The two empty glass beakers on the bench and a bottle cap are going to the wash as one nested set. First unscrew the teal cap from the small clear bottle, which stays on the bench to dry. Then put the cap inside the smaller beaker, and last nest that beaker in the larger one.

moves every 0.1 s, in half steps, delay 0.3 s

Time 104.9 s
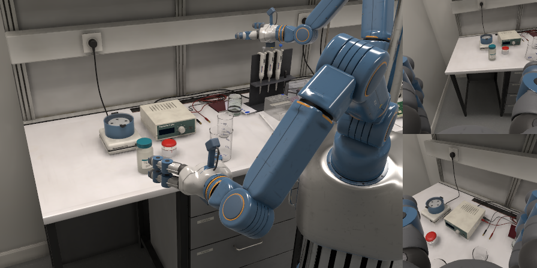C527 R546596645416511553553503585115t500428616i515570617m485570617e637530596 L494614440452508587588508547115t500572616i515429617m485429617e566556426

hold
R500504500 L500504500
R500518500e500518500 L500518500e500518500
R500534500e502536499 L500534500e500536500
R500548500e498546501 L500546500e500546500
R500552500e494546506 L500552500e497548497
R502548499e495544504 L500548500e497546499
R502540499e500540500 L500542500e500542500
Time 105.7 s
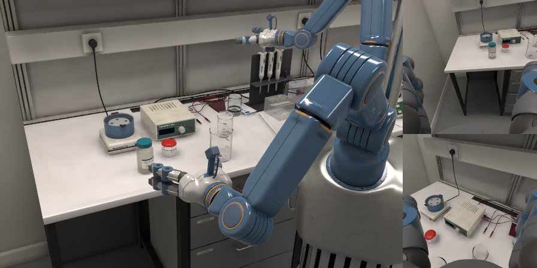C527 R546603645416511553553503585115t500428616i515570617m485570617e636536597 L494621440452508587588508547115t500572616i515429617m485429617e566563426

R500538500e502540499 L502538499e500538500
R500534500e505540496 L502534499e503536503
R500520500e509530490 L500520500e504526505
hold
hold
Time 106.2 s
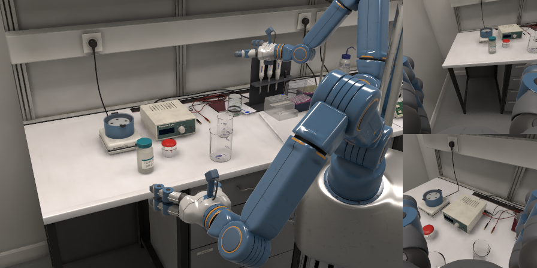C527 R546615645416511553553503585115t500428616i515570617m485570617e636548597 L494633440452508587588508547115t500572616i515429617m485429617e566574425

hold
hold
hold
R494506496499498498500t500504500i500495500m500495500 L501496516491502511500t500495500i500506500m500506500
R485512488499498496500t500509500i500491500m500491500 L503492533479504524500t500489500i500511500m500511500
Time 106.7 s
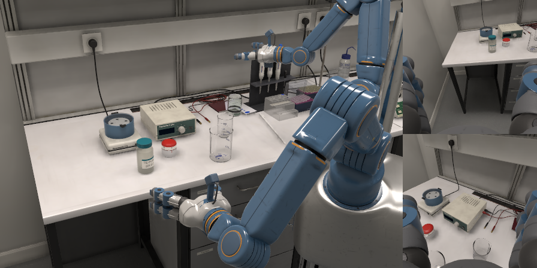C527 R546615645416511553553503585115t500428616i515570617m485570617e637549596 L494633440452508587588508547115t500572616i515429617m485429617e566576426

R473520484496496495500t500507503i500496502m500496502 L502488556463506540500t500488500i500512500m500512500
R463526479496494493500t500500499i500500499m500500499 L500484574453508554500t500489499i500510499m500510499
R452532472497492492500t500503499i500497499m500497499 L501482584447510560500t500490499i500511499m500511499
R446536465497490492500t500501498i500498499m500498499 L502482588443510564500t500489500i500511500m500511500
R444538464497490492500t500503499i500497499m500497499 L502482588442514564500t500488500i500512500m500512500
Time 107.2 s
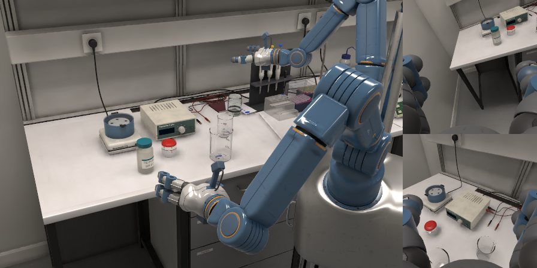C527 R541620641415516550551503586108t500435618i515565619m485565619e633550599 L494631451452516586582543537096t500560616i515442618m485442618e569568432

R444540466498490494500t500503501i500497501m500497501 L502482588441520562500t500498500i500502500m500502500
R444540464498490494500t500512503i500490502m500490502 L502480588440524560500t500492500i500507500m500507500
R445540464498490494500t500502500i500499500m500499500 L502480586440524560500t500497500i500504500m500504500
R445538464499490496500t500507501i500495501m500495501 L502480586441526558500t500495500i500505500m500505500
R445538464499490496500t500495498i500503499m500503499 L502482588441530558500t500496500i500504500m500504500
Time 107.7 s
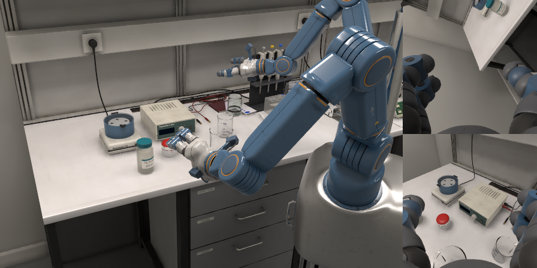C527 R526630632412522542543502590098t500439617i515560618m485560618e619555606 L494626476450534580542590489075t500550616i515452617m485452617e577555445

R444538464499490496500i500503499m500503499 L502482588441534556500t500488498i500509499m500509499
R444540466499490496500 L502482588440536554500t500498500i500502500m500502500
R444540466499490496500 L502480588441538552500t500501500i500499500m500499500
R445538464499490498500 L502480588441540550500
R445536464500490500500 L501482584444542546500i500498500m500498500
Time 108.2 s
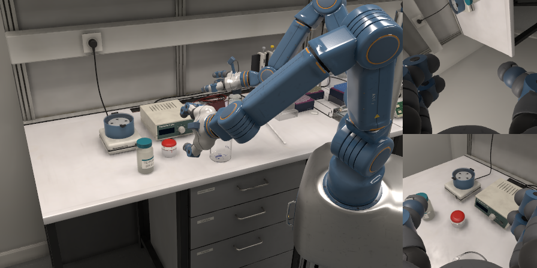C527 R510641622409526533534501594098t500439616i515560618m485560618e603563610 L494621500450550571484575436057t500540615i515460617m485460617e584549455

R449536467500490500500 L502484582447544543500
R454532471500492500500 L501484571453540537500
R462528475502494499500 L502486561460534531500
R467526477502494499500 L502488554463532527500
R464526476500494500500 L502486556463534527500
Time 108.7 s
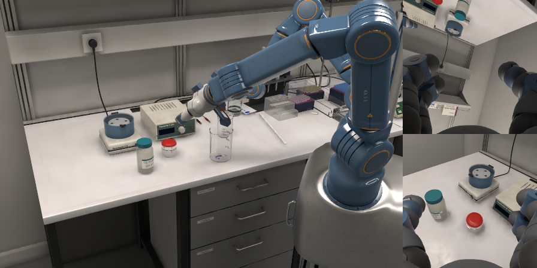C527 R496651613407527525526501597100t500438616i515560618m485560618e589573611 L495617522452563561434520427063t500544616i515458617m485458617e583549458

R462526475500492500500 L500486561460538526500
R459528474501492502500 L499488566456542527500
R452534470501492502500 L500486574451548531500
R447538467501492504500 L500484582448556533500
R446542465501490504500 L502482586445560531500
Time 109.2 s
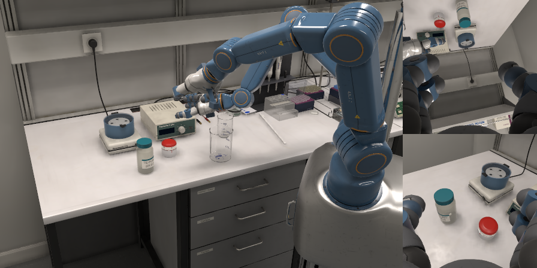C527 R487658607406527520521500598100t500438616i515560618m485561618e582579611 L495613537454571553415482451063t500544616i515458617m485458617e576550459

R449544467501490504500 L502482586445560531500
R457552472499490504500 L500484587446562529500
R468558479500490506500 L498492581449564524500
R479558488500490506500 L488520559451564519500
R489550491500492506500e480554498 L479548532455560517500
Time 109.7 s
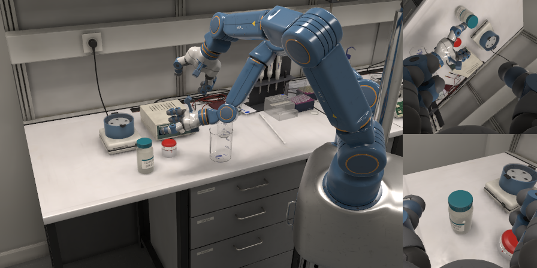C527 R471671598403523511511500599100t500438616i515561618m485561618e568596608 L494608562457583537419447525064t500544616i515458617m485458617e556557475

R496538495502494506500 L480550515467546513500
R499526496502496506500 L485534507479530507500
R502512499 L495514504489516504500
L501504502
hold
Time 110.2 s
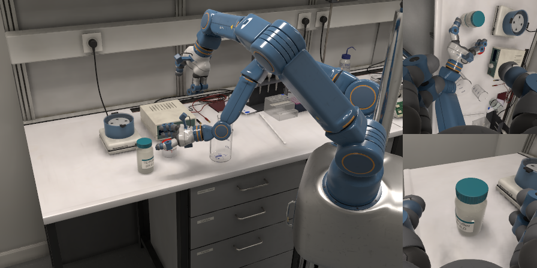C527 R468683595402518504504500600100t500438616i515561618m485561618e564610608 L490617572461589525450457575064t500544616i515458617m485458617e544566488

hold
hold
hold
R490514501t500505500i500495500m500495500
R478532503t500511500i500490500m500490500
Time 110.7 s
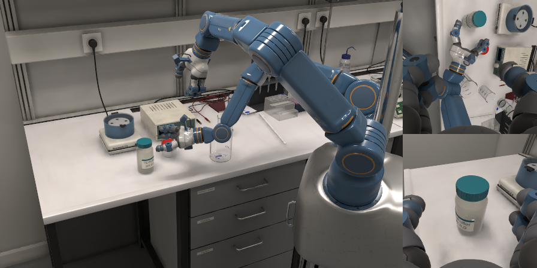C527 R468684595402517504504500600100t500438616i515561618m485561618e563611609 L490618572461589524452458577064t500544616i515458617m485458617e544567489

R462554507501500502500t500505501i500497501m500497501
R450568508t500501500i500500499m500500499
R448574507499500503500t500503500i500497500m500497500
R448568507499500504500i500497499m500497499
R451554506501500508500i500496500m500496500
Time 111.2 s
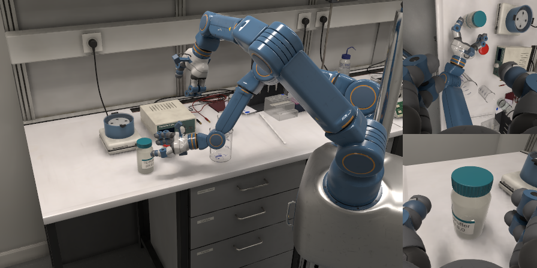C527 R460695597401517504504500600089t500444616i515556618m485556618e560624606 L490618572461589525452458577064t500544616i515458617m485458617e544567489

R454540503501500510500t500501500i500499500m500499500
R461528503502500512500t500509500i500492500m500492500
R469520502501502510500t500501500i500498500m500498500
R484510501500502506500t500505500i500496500m500496500
R496502499t500498500i500501500m500501500
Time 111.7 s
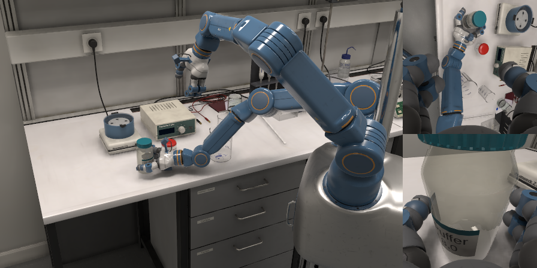C527 R447708598400509504504500600081t500448616i515552618m485552618e558651594 L490618572461589525452458577064t500544616i515458617m485458617e544567489

hold
hold
Rt500502500i500497500m500497500
Rt500504500i500495500m500495500
hold
Rt500504500i500495500m500495500
